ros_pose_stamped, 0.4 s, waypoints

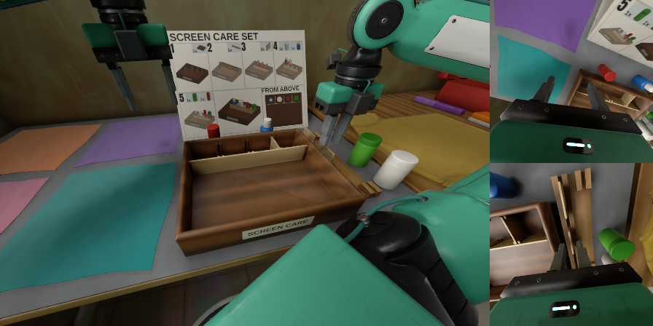R 273 -405 74, -1 0 -100, -38 -92 0, 22. L 505 -96 159, -1 0 -100, -22 -98 0, 66. Base. Head -36 40. Camera 122 -51 278, 62 -44 -65, -58 -81 0
right_pose: {position: {x: 0.2726, y: -0.4052, z: 0.0739}, orientation: {x: 0.981, y: -0.195, z: -0.004, w: 0.000}}
right_gripper: {position: 0.0220}
left_pose: {position: {x: 0.5048, y: -0.0958, z: 0.1586}, orientation: {x: -0.994, y: 0.109, z: 0.007, w: 0.001}}
left_gripper: {position: 0.0660}
base: {forward: 0.0000, left: 0.0000, turn_left: 0.000}
head: {pan: -0.620, tilt: 0.700}

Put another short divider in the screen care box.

right_pose: {position: {x: 0.2727, y: -0.4059, z: 0.0399}, orientation: {x: 0.981, y: -0.195, z: -0.004, w: 0.001}}
left_pose: {position: {x: 0.5045, y: -0.0958, z: 0.1587}, orientation: {x: -0.994, y: 0.109, z: 0.007, w: 0.001}}
